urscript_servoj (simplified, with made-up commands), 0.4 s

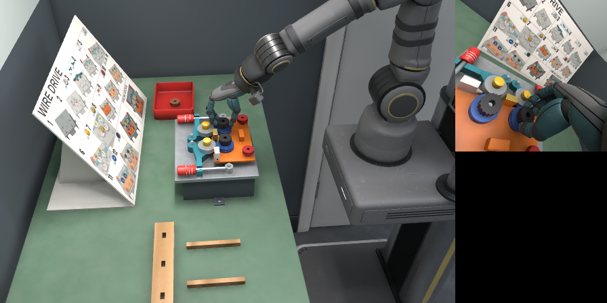R joints 4 -5 7 129 -34 29 55, 446 -16 937, -2 1 -100, 90 -44 -2, 21, tips 11 24 104, 21 58 105, 4 57 105. Torso joints 485. Base. Camera 507 832 1583, -6 -75 -66, -100 8 0
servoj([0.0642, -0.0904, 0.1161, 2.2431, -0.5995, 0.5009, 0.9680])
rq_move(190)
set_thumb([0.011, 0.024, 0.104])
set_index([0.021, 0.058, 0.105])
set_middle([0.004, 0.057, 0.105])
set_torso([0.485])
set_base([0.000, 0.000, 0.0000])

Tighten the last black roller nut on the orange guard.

servoj([-0.0095, 0.2353, 0.2498, 1.8690, -0.7326, 1.2702, 2.0561])
rq_move(235)
set_thumb([0.015, 0.043, 0.097])
set_index([0.019, 0.047, 0.102])
set_middle([0.005, 0.047, 0.101])
set_base([0.000, 0.000, 0.0003])
